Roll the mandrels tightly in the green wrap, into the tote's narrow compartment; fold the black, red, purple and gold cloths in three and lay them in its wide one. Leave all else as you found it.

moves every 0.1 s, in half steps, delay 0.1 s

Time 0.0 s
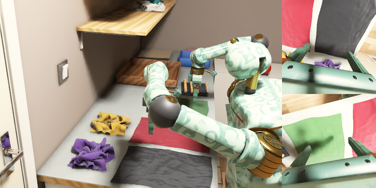C523 R578660618501600500482500402110e647585614 L519647515500600500481500402110e521595442

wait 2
R498502498498498502500
R495508495493494503500e504526515
R491516490489488506500e506544523
R484522485485482508500e503558529 L502498500
R477524480482476509500e498570534
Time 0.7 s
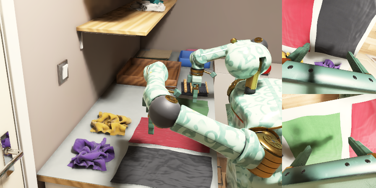C523 R577663617498600493488493401110e648590616 L519647515500600500481500402110e521595442

R466526472480470509500e485582540
R455526464480462511500e471590544
R446524457482454513500e455590541
R438518447484448514500e435586538
R430510442488442514500e418574533
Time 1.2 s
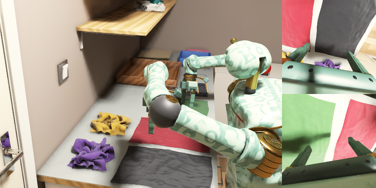C523 R567669609493597476519477405110e642611627 L519646515500600500481500402110e521595442

R427500439494436513500e402556529
R427490439502432514500e392540517
R428480442508434513500e387522510
R432472444514434514500e389498500
R437464451518438513500e394476491
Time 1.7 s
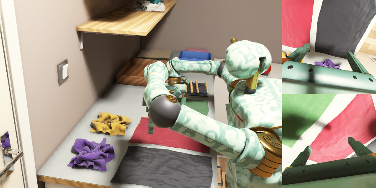C523 R546668592500596471576481438110e616625633 L519647515500600500481500402110e521595442

R444460460522442512500e405464484
R455458468525450510500e416458478
R463460476525458508500e433456477
R468464483521466506500e447456477
R478470488517474505500e464464482
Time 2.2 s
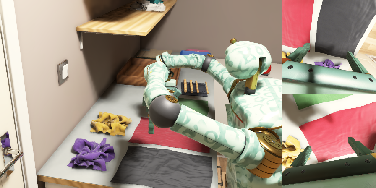C523 R533658584502600492598497478110e592616629 L519647515500600500481500402110e521595443

R485480491513484504500e476474486
R493488495508492503500e487486492
hold
R502498500500500500500
hold
hold
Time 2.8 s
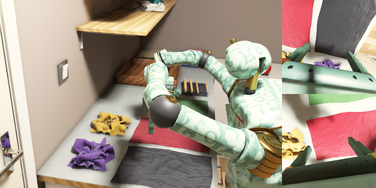C523 R530654582500600500599500489110e586610626 L519647515500600500481500402110e521595443

hold
hold
R502498498
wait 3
B500498500
B499495500
B497490500
B496485500
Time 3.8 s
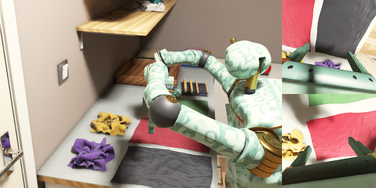C523 R530654583500600500599500489110e586610627 L519647517500600500481500402110e521595443

B495480500
B494476500
B493471500
B492467500
B491464500
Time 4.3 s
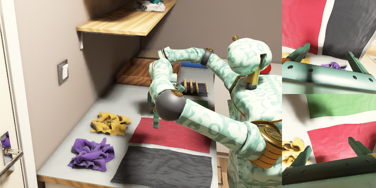C523 R536654595500600500599500489110e591610637 L525647528500600500481500402110e526595454

B490460499
B490456499
B489453500
B488451500
B488449500
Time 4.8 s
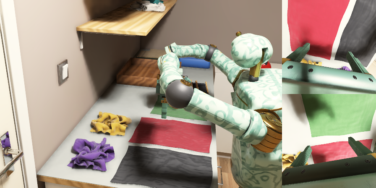C523 R546654617500600500599500489110e601610658 L534647550500600500481500402110e535595475

B487448499
B487446500
B487445500
B487444500
B486444499
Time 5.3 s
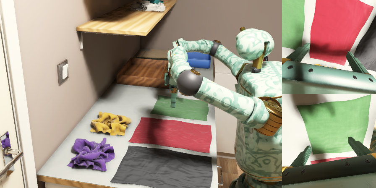C523 R558654644500600500599500488110e613610685 L546647577500600500481500402110e547595501

B486444499
B487445500
B487446500
B487448500
B488451499
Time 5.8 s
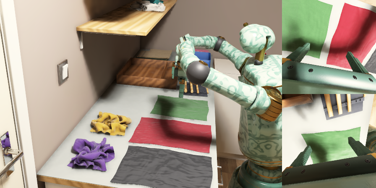C523 R570654672500600500599500488110e625610713 L559647605500600500481500402110e560595530

B489453499
B490456500
B490459500
B491462500
B492466500
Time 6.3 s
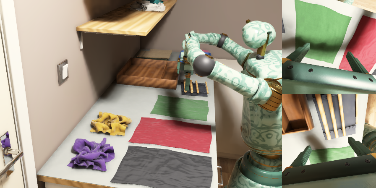C523 R581654694500600500599500488110e636610736 L569647628500600500480500402110e570595553

B493471500
B493475500
B495479500
B496483500
B497488499
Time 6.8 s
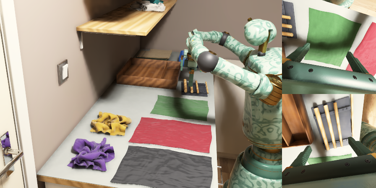C523 R587654708500600500599500488110e643610750 L575646641500600500481500402110e577595567

B498494500
hold
hold
hold
hold
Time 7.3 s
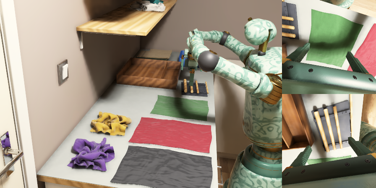C523 R588654709500600500599500488110e644610753 L576647643500600500481500402110e578595570

hold
hold
R500500500500500500494 L497500495500506500496
R498504500500500500487 L491500490500512500493
R496506499 L488502486500516500500
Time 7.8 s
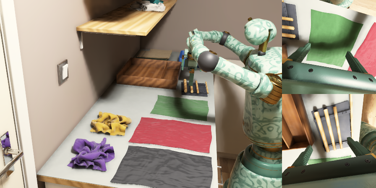C523 R588654710500600500599500488097e644610753 L575647642500600500478500403103e578596570

R496506499500500500494 L487504482500520500496
R496506501 L485504481500524500500
R496508501500500500494 L481506479500526500496
R494508501 L479506478500528502500
R494510501500500500494 L480508476500528500496
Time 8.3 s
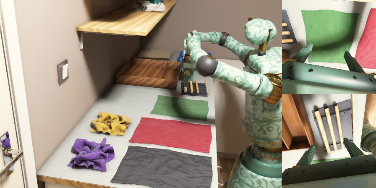C523 R586657710500600500599500488085e643611753 L571648637500600500458500409095e576600565

R494510501 L480506476500530500500
R494510499500500500493 L480508474500530500496
R494510499 L480508474500530500500
R494512501500500500494 L478510474500532500497
R496512501 L478508474500532502500
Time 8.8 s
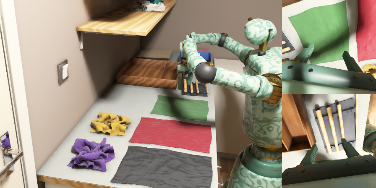C523 R584660710501600500599499488066e642613752 L565650631500600501434501425084e574606560

R496510499500500502494 L480510474498530502496e495530483
R496510499 L482508477500530500500
R496512501502500500497 L482510477500528500495
R496512501 L482510477500528500500
R498510500500500500496 L482512477500530500495
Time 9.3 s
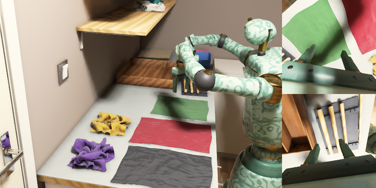C523 R583663710500600500599500488057e641615752 L559653624500600500416500446075e573613555

R498512500 L482516475498530500500
R496514499500500500497 L480516474498532500495
R496514499 L480518474500532500500
R496514499500500500496 L480520472500532500495
R498514500 L481520470500534502500
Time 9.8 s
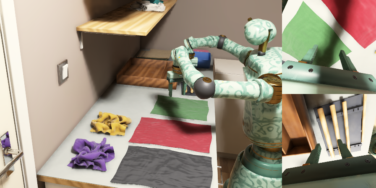C523 R581667710500600500599500488046e640616752 L553658618501600500404501472060e573620550

R498516500500500500496 L480520472500534502495e503538484
R498514502 L482520475500532500500e504538487
R498514500500500500497 L484520475500530500495e504534488
R498514500 L483520477500528500500
R498512500500500500497 L483520477500526500495
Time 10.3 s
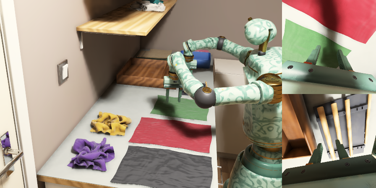C523 R581671710500600500599500488039e639618752 L548663611500600500400500503050e574629546

R500510500 L485516479500524500500
R500510500500500502496 L488514484500520500495
R500508500 L492510489500516502500
R500504500 L496508489500512502500
L497504493500508500500
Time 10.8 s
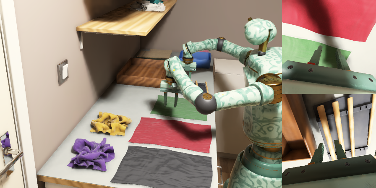C523 R580674710500600500599500488032e639620752 L544668606500600500402500521040e575635544

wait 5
R500500500 L502498500
hold
hold
L502498498
hold
L502498500
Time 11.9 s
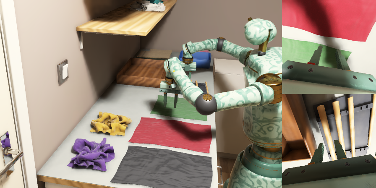C523 R580674710500600500599500488032e639620752 L544668606500600500403500524040e575636544

R502504500
R502512500
R502520500
R502526500500500498500
R502526500500500498497
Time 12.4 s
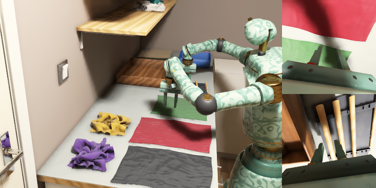C523 R580678710500600500599500488032e639621752 L544668606500600500403500524040e575636544

R502522500
R502512500500500500497
R502504500
hold
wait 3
R502500500500500500496
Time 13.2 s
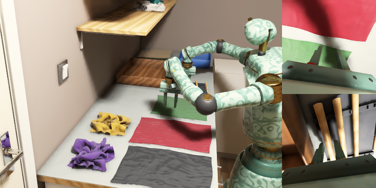C523 R580682711501600500599499488029e639624752 L544668606500600500403500524040e575636544

hold
R500498500500500502496
hold
R502498498500500500496
hold
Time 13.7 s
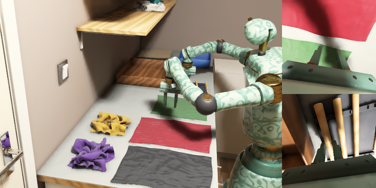C523 R580682711500600500599500488018e639624752 L544668606500600500403500524040e575636544

R500500500500500500496
hold
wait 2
R502478498
R500458498
R499450496
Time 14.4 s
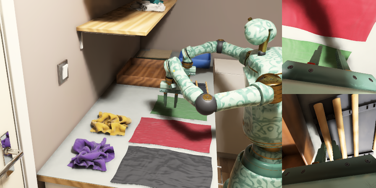C523 R580680711500600500599500488018e639623752 L544668606500600500403500524040e575636544

R497456491
R494472485
R490488474500502500500
R485494455500504500500
R478496438500506500500
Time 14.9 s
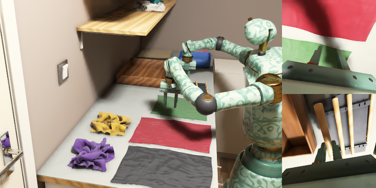C523 R579671707500600500599500488018e636619750 L544668606500600500403500524040e575636544

R472496422500506500500
R468496414500506502500
R467496407500508502500
R465498403500508502500
R465498403500506502500
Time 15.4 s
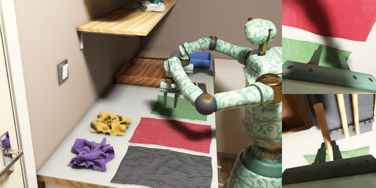C523 R571671687501600500598499482018e620615739 L544668606500600500403500524040e575636544

R467498407500506502500
R471496416
R473498427498502502500
R476504435
R477510442
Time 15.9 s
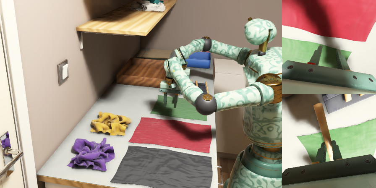C523 R562671664500600501597500477018e606613720 L544668606500600500403500524040e575636544

R477518444500500500500
R479524444
R480528448
R483528457
R487524467
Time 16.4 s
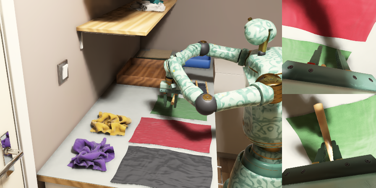C523 R556676649501600500597499477018e599617706 L544668606500600500403500524040e575636544

R490518476
R494508487
hold
R502498500
hold
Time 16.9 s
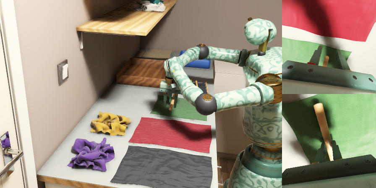C523 R553680643500600500597500477018e597620700 L544668606500600500403500524040e575636544

R502500500
R504504501
R506506501
R504508501
R504508499
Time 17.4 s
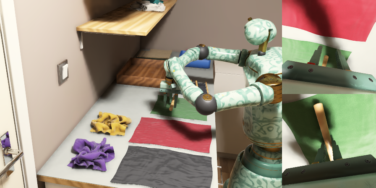C523 R554681643500600500597500477018e597620700 L544668606500600500403500524040e575636544

hold
hold
hold
R502500500
R502502500
R500504500
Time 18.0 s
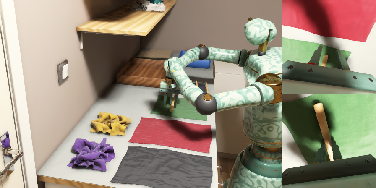C523 R554682643500600500597500477018e597621700 L544668606500600500403500524040e575636544

hold
R502502500
R502504500
hold
R500504500
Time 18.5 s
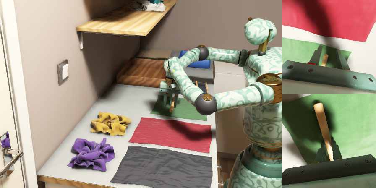C523 R554684643500600500597500477018e597622701 L544668606500600500403500524040e575636544

hold
R502504500
hold
R500504500
hold
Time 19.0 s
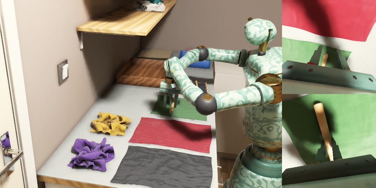C523 R554685643500600500597500477018e597623701 L544668606500600500403500524040e575636544

R502498500
hold
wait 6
R500498498500500500509
hold
R502498500500500500510
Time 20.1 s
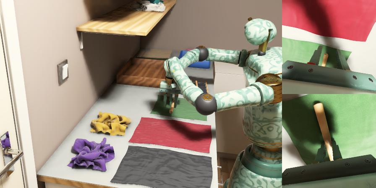C523 R554685643500600500597500477018e597623700 L544668606500600500403500524040e575636544

R502498500500502500508
hold
R500494500
R502486502
R503476505
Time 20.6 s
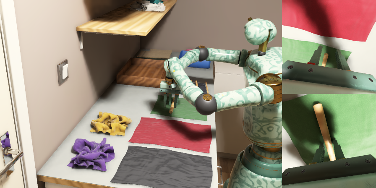C523 R554685643500600500597500476026e597623700 L544668606500600500403500524040e575636544

R503468505500498500503
R503466505
R503468505500500500500
R504478503
hold
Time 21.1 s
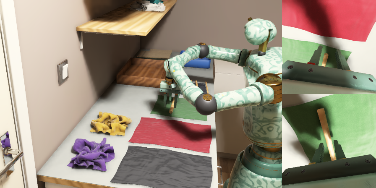C523 R554677645500600500597500477029e597618702 L544668606500600500403500524040e575636544

hold
R504500503
R513496522500498500500
R522492548
R532490566500496500500
